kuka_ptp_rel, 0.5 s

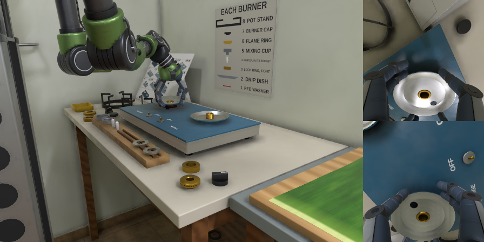R joints -58 19 79 -36 -83 -114, 421 193 912, -1 -1 -100, -99 16 1, 61, tips 0 -39 146, 12 35 146, -12 42 147. L joints 25 -4 109 30 -79 130, 466 339 917, 0 1 -100, 89 -45 0, 61, tips 0 39 145, 12 -38 147, -12 -39 147. Torso joints 722. Base. Camera 54 -797 1131, 37 89 -27, 92 -39 -3

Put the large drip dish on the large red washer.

R: PTP_REL {A1 0.02, A2 -0.06, A3 -1.21, A4 -0.11, A5 1.04, A6 0.74}
R: GRIP(45.2)
R: SET_thumb({thumb_x 0.0, thumb_y 3.2, thumb_z -1.0})
R: SET_index({index_x 0.0, index_y -1.7, index_z 0.0})
R: SET_middle({middle_x 0.0, middle_y -3.1, middle_z 0.0})
L: PTP_REL {A1 0.07, A2 -0.06, A3 -1.11, A4 0.16, A5 0.97, A6 -0.67}
L: GRIP(46.4)
